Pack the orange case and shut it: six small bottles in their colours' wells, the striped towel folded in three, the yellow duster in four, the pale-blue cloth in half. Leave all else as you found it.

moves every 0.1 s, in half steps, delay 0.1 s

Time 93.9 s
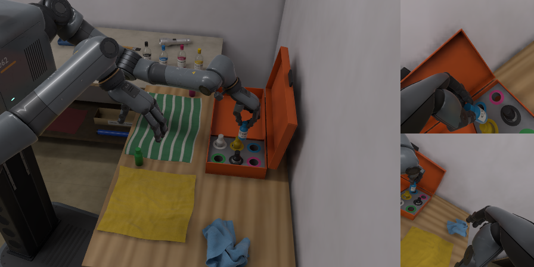C543 R471672437500600500594500467096t517487622i529606624m506607625r482607621e400638371 L551719498499600500401499511010t517468624i525440625m506442624r486457556e447692540

L554520511
L532528507
L512532505
L501534502
L500534500
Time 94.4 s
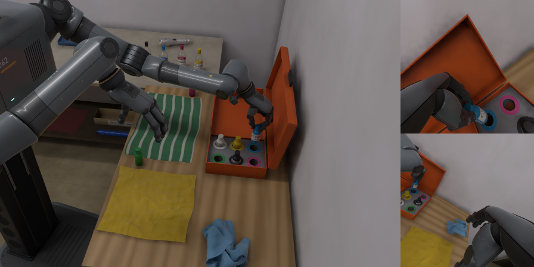C543 R471672437500600500594500467096t517487622i529606624m506607625r482607621e400638371 L562725500500600500401499512010t517468624i525440625m506442624r486457556e453683534

L499528498
L499518498
L498508501
hold
hold
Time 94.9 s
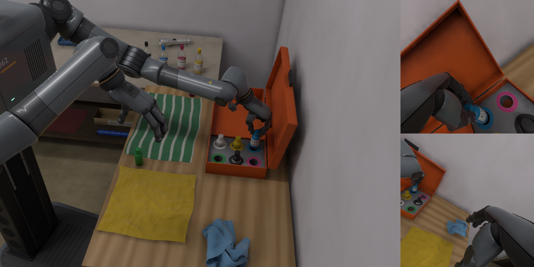C543 R471672437500600500594500467096t517487622i529606624m506607625r482607621e400638371 L561730500500600500401500512010t517468624i525440625m506442624r486457556e452684533

hold
L502502499
L502506499
L502512499
L502516499
L501516497
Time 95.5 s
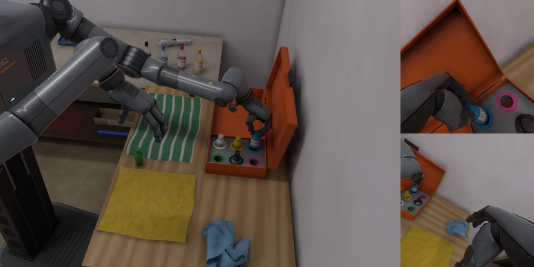C543 R471672437500600500594500467096t517487622i529606624m506607625r482607621e400638371 L562732500500600500401500511010t517468624i525440625m506442624r486457556e453684533

L500518500
L498518501
L498518501
L498520501
L500518500t501486496m500504499
